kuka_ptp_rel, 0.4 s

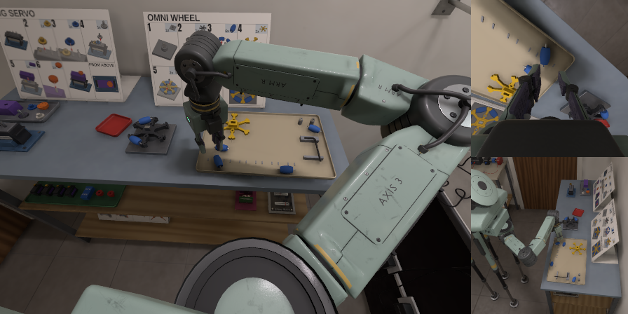R joints 43 107 -74 127 -72 88 44, 574 163 78, 9 6 -99, -68 73 -2, 32. Torso joints 606. Base. Camera 230 16 489, 60 13 -79, 21 -98 0

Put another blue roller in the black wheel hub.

PTP_REL {A1 3.67, A2 -1.16, A3 -1.20, A4 3.85, A5 -2.43, A6 -2.14, A7 5.16}
